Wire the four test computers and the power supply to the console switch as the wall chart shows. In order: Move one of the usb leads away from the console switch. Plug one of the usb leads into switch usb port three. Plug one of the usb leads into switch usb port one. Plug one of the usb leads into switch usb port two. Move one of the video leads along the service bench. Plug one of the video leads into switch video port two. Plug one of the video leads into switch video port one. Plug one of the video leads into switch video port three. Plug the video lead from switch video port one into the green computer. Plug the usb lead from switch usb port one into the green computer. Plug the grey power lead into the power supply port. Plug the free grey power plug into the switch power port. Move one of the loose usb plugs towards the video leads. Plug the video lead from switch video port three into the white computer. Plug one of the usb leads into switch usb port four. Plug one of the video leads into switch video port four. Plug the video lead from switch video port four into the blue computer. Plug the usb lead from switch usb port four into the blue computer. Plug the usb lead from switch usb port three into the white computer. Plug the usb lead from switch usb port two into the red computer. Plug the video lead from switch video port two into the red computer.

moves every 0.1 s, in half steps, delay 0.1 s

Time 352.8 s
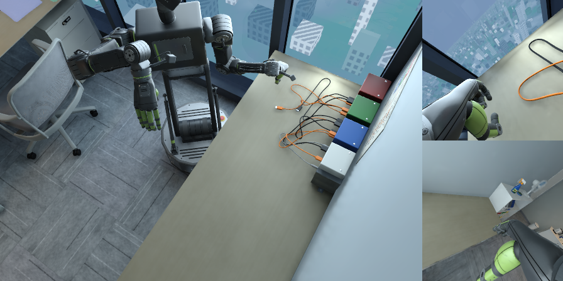C564 R434755399499600500509500400096t515488623i521606624m504606625r487607622l472604602e367741444 L564877518500600500447500415017t517476606i517431608m506456574r490460566l478461559e492861534

hold
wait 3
L500498500
hold
hold
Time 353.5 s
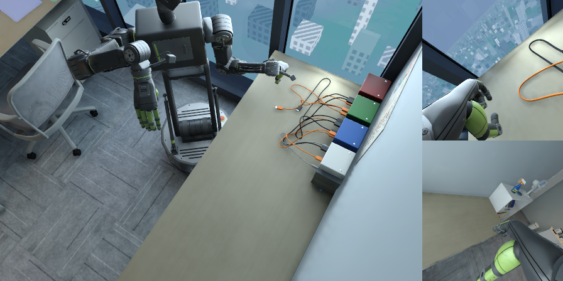C564 R434755399499600500509500400096t515488623i521606624m504606625r487607622l472604602e367741444 L565877518500600501447500415017t517476606i517431608m506456574r490460566l478461559e492861534

hold
L498494496498510502500
L497490490498522502500
L499482482500538502500
L498474474500552502500
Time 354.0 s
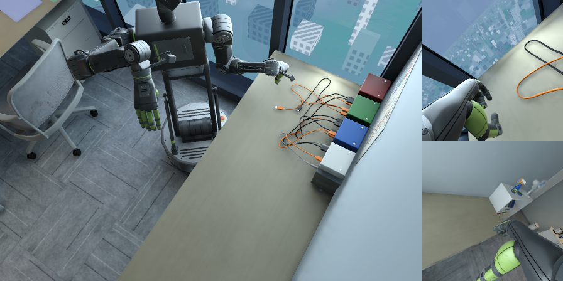C564 R434755399499600500509500400096t515488623i521606624m504606625r487607622l472604602e367741444 L564876517499600500440499420017t517476606i517431608m506456574r490460566l478461559e492861535

L500470470500564502500e508488548
L500470470500566502500e512484553
L499468468500566500500e516484551
L499470466500566500500e518482547
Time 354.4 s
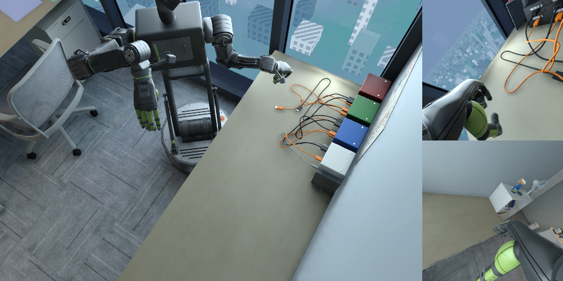C564 R434755399499600500509500400096t515488623i521606624m504606625r487607622l472604602e367741444 L564870510498600502412499453017t517476606i517431608m506456574r490460566l478461559e494859544

L497472466498568500500e522478550
L499474468496566500500e538462573
L500480470494562500500e543452581
L500484470492560503500e531454564
